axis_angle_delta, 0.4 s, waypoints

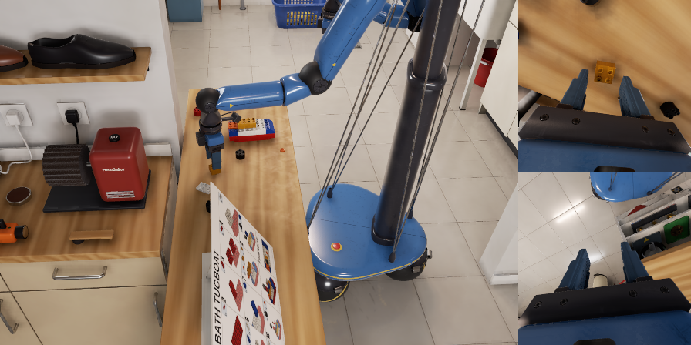R 237 -217 157, 0 0 -100, 0 100 0, 50. L 510 418 49, 0 0 -100, -58 82 0, 50. Base. Camera 100 1519 1034, 17 -73 -67, -97 -23 0

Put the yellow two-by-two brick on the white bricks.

right position: 0.0 0.0 0.0
left position: 0.0 -0.1 -2.4; rotation: 0.74 -0.63 -0.23 0.2
base: 0.0 0.0 0.0
